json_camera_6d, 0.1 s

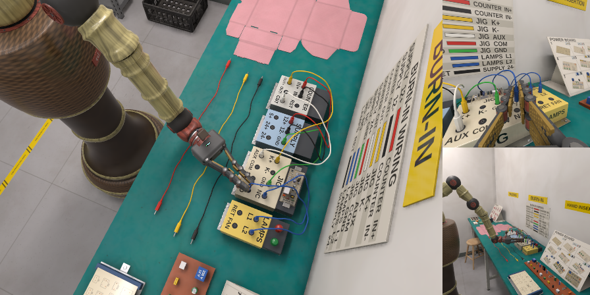R 69 98 814, 71 65 -26, -70 66 -25, 10. Base. Camera 895, -5 -39 -92
{"arm": {"position": [0.069, 0.098, 0.814], "rotation": [-0.012, -0.364, -0.931, -0.705, 0.664, -0.250], "gripper": 0.010}, "base": [0.000, 0.000, 0.000]}

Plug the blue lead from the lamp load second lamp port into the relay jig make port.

{"arm": {"position": [0.069, 0.098, 0.814], "rotation": [-0.012, -0.364, -0.931, -0.705, 0.664, -0.250], "gripper": 0.000}, "base": [0.000, 0.000, 0.000]}
